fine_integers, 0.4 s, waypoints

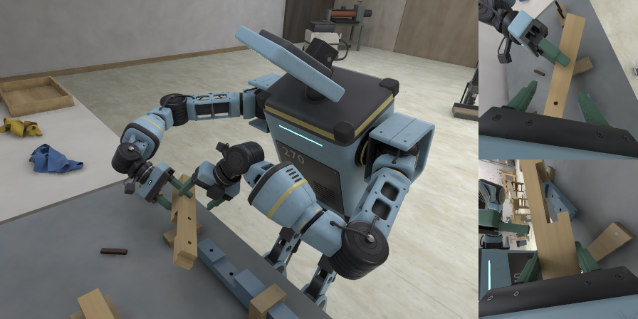R 503 -126 142, -43 73 -53, 50 -30 -82, 60. L 501 -46 204, 29 -56 -77, -70 42 -57, 80. Base. Camera 884 564 742, -57 -65 -50, -77 64 4
50278,-12617,14236,-19585,-8411,1469,5983,50136,-4644,20374,-13131,26377,-10581,8000,0,0,0

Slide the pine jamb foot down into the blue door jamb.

50292,-12645,14299,-19476,-8370,1468,5010,50945,-9553,14829,-12955,26547,-10592,6070,-10,7,-1
